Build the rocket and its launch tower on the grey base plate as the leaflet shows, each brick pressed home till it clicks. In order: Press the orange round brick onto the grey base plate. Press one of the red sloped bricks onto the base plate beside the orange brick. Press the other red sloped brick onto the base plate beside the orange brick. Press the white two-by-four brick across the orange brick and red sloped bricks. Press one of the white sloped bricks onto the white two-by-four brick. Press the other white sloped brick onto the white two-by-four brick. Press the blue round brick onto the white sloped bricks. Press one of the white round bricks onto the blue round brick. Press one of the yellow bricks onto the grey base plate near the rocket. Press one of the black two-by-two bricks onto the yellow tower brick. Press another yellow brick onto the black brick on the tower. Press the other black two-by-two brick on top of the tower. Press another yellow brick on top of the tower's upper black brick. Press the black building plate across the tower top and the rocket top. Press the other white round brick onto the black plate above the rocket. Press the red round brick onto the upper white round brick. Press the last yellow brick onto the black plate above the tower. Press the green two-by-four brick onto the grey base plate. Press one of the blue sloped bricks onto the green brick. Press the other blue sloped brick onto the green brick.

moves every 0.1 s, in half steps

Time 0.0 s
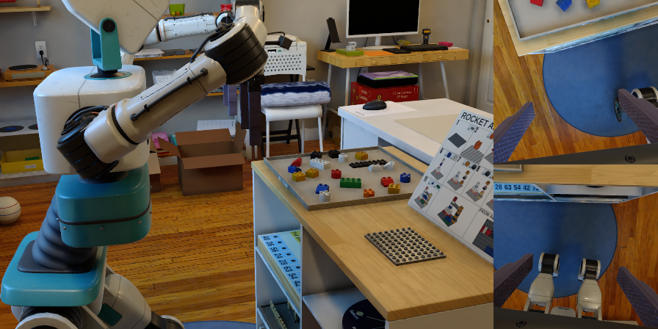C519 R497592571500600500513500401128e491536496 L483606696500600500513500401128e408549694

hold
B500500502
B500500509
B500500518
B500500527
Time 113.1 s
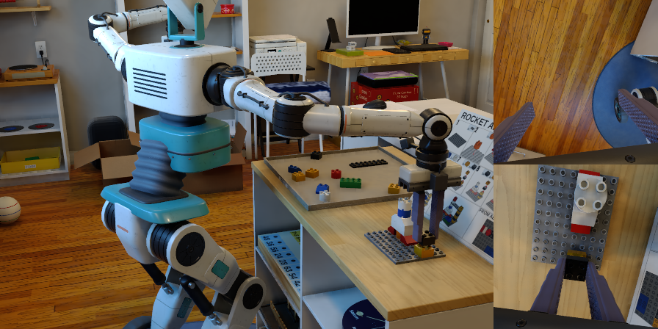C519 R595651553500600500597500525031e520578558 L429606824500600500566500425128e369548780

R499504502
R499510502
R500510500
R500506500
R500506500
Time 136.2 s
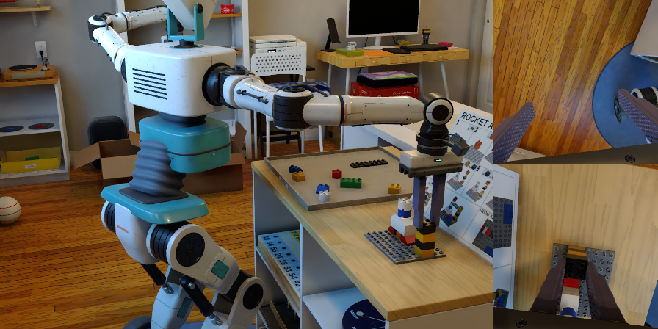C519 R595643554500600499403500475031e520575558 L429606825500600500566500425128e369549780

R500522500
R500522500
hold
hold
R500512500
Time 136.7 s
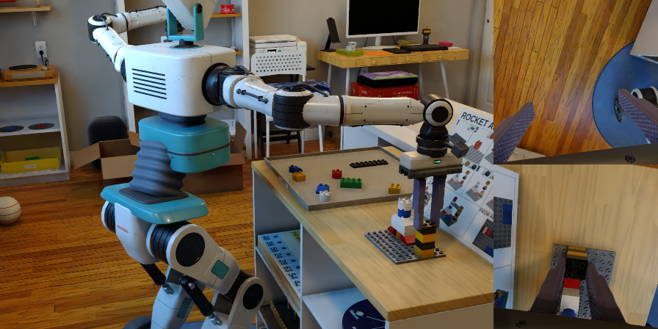C519 R595644554500600500403500475031e520575558 L429606825500600500566500425128e369549780

R498504499499500502519
hold
hold
R500502500
hold
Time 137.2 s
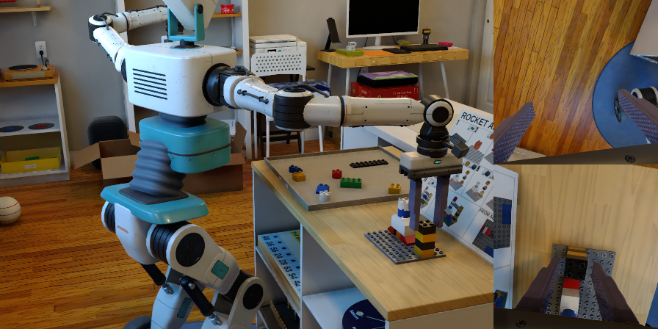C519 R595644554499600499403499475050e520574558 L429606824500600500566500425128e369549780

R500500500
R500498500
R500486500
R499470502
R498452506e496502499
R497442518500498500500
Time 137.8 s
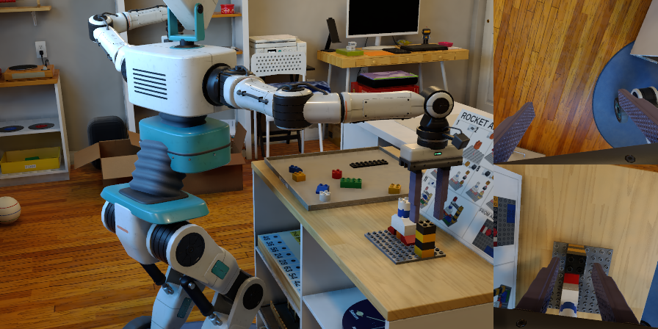C519 R595638554500600499403499475050e520574558 L429606824500600500566500425128e369549780

R488450549
R479466580
R474484603500498500500e491504496
R471498617e498508499
R471506624502498501500
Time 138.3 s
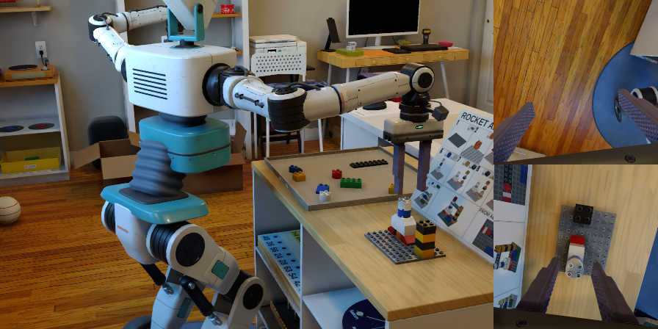C519 R589630576500600498404500473050e518574557 L429606824500600500566500425128e369549780

R470510625
R468512627502496501500
R468510627
R467510626504496501500e543504520
R466512623e549508525
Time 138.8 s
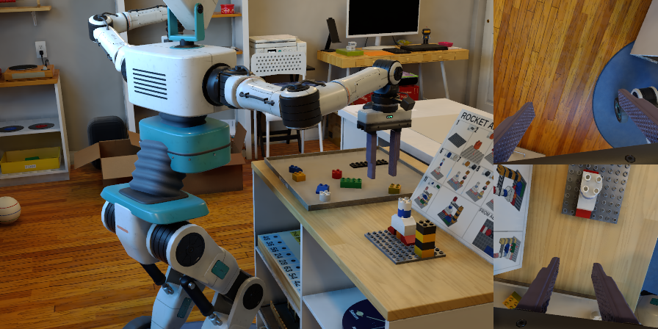C519 R581632610500600499404500471050e525574561 L429606824500600500566500425128e369549780

R462512622502496501500
R458510621502496501500
R454512619
R450512615503498500500
R444514613503496500500
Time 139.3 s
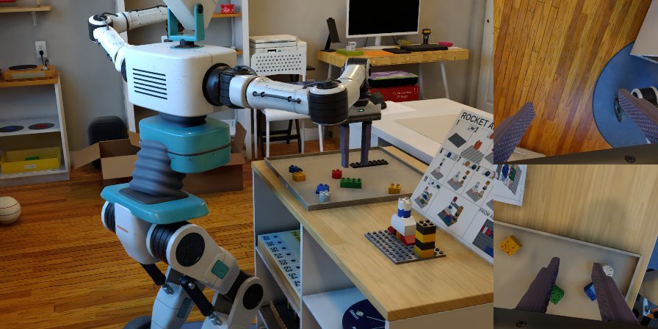C519 R568635643500600499405500468050e543575573 L429606824500600500566500425128e369549780

R436514610502496501500
R430514605e568504582
R423514600502498501500e562502587
R418516594e554504597
R419520586500498500500
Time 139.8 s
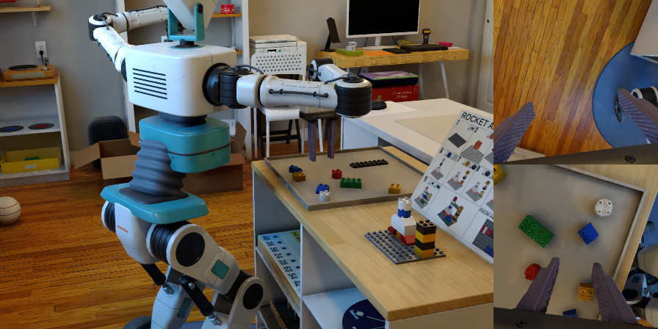C519 R548639671500600499406500466050e560577597 L429606824500600500566500425128e369549780

R430526575503498500500
R442532559503498500500
R464532538
R483528519
R495518506
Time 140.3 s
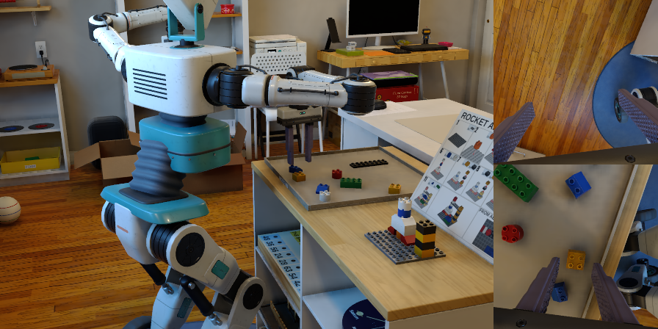C519 R536646684501600499407501464050e566581616 L429606824500600500566500425128e369549780

hold
hold
R500500500
R500502500
R500516500500498500500
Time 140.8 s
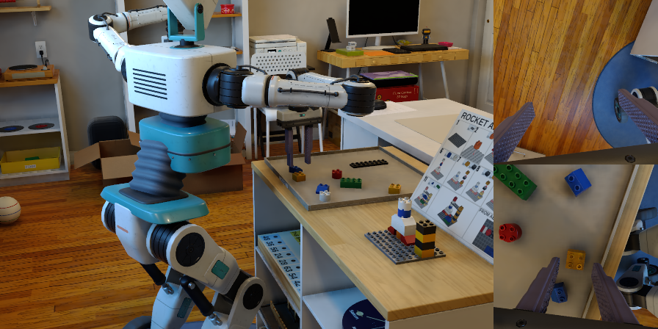C519 R535648685501600500407501464050e566581616 L429606824500600500566500425128e369549780

R500530500
R502540501
R502542501502500501500
R500534500
R501522498500500500500
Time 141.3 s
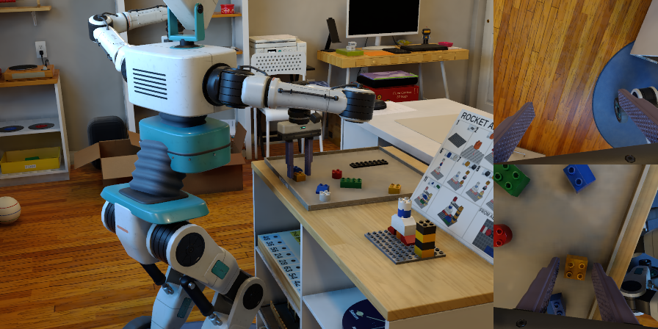C519 R535658684500600500407500464050e565586616 L429606824500600500566500425128e369549780

R500510500
R500504500
hold
R500500500500500500460
R500500500500500500460
R500500500500500500460
hold
